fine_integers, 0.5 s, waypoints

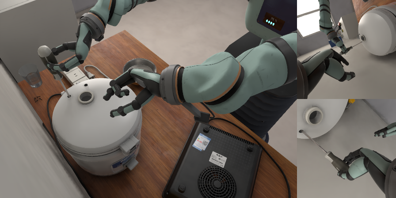R 752 -263 397, 93 -34 -14, 34 94 -6, 23, tips 14 20 105, 20 56 106, 5 56 105. L 724 -48 427, 85 -25 -47, 28 96 0, 15, tips 13 -20 104, 13 -59 105, 5 -37 62. Camera 834 184 778, -39 -45 -80, -76 65 1
75213,-26260,39711,2501,17071,-3048,2316,1391,1999,10455,2007,5591,10560,549,5558,10510,72358,-4762,42707,2943,20418,-1761,1536,1285,-1991,10438,1259,-5895,10503,505,-3678,6249

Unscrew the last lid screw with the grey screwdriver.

76931,-26332,39694,9330,15285,-9768,918,1655,3781,9961,1893,4622,10254,457,4771,10228,72341,-4685,42679,2915,20391,-1785,1576,1304,-1917,10450,1242,-5918,10505,493,-3620,6203
